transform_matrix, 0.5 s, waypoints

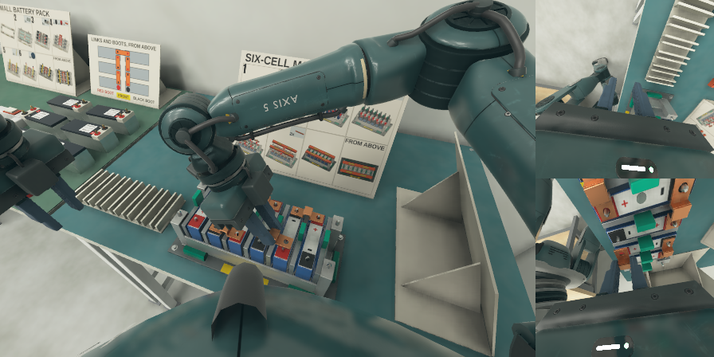R 310 -27 146, -24 -45 -86, 89 -46 -1, 19. L 350 299 179, 0 -1 -100, 90 -43 0, 29. Base. Head -5 47. Camera 108 -6 492, 68 -6 -73, -8 -100 0
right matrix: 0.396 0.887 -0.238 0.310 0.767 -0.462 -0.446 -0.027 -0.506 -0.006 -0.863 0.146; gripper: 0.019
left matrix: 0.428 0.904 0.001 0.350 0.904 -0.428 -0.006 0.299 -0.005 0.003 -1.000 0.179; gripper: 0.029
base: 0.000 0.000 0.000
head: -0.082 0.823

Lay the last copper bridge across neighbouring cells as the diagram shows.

right matrix: 0.369 0.903 -0.221 0.308 0.780 -0.430 -0.454 -0.023 -0.505 -0.005 -0.863 0.142; gripper: 0.000
left matrix: 0.428 0.904 -0.006 0.351 0.904 -0.428 -0.021 0.300 -0.022 0.003 -1.000 0.180
